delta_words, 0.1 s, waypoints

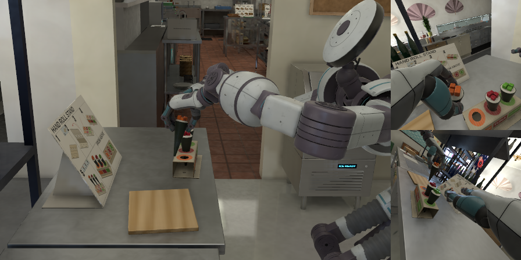R -1 522 1813, -28 91 -31, -60 -42 -69, 59, tips 89 108 107, 47 180 116, 8 194 121. L -42 456 1422, -10 92 38, 96 19 -20, 32, tips 22 -31 153, 30 -84 154, 6 -83 155. Base. Camera 660, 1 31 95, 100 -2 0

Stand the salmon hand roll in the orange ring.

R right 0 close 1t500500500i500500500m500500500 L right 3 up 5 away 17 tipaway 6 ccw 6 tipright 4 close 14t499492499i500503499m500506498 B501500500
